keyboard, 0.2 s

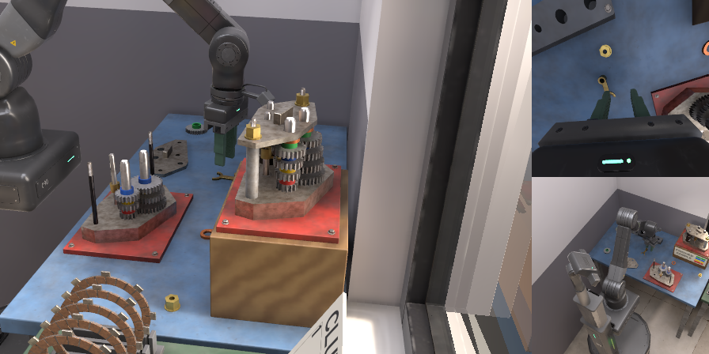R -69 494 1118, -4 100 1, -38 -1 -92, 36. Base. Camera 566, 1 44 90, 100 -3 0

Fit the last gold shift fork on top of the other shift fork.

> d18 f22 w20 k1 q3 l1
